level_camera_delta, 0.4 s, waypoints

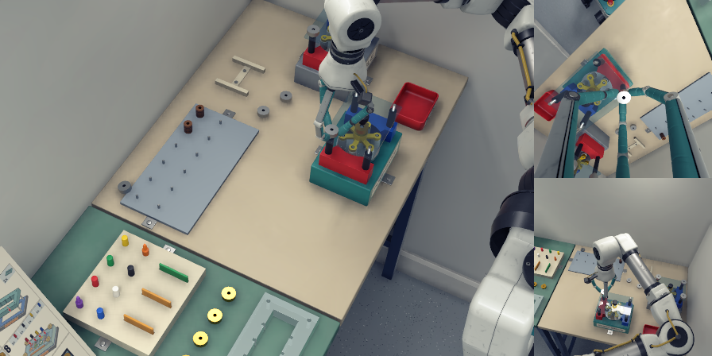R 173 1293 1101, -3 100 -1, -99 -3 11, 19, tips 0 -15 198, 15 9 198, -14 7 198. Base. Camera 1439, 3 80 60, 100 -4 0

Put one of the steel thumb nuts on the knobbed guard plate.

R501502499500620500485t500512496i476487490m522492492 B500500500
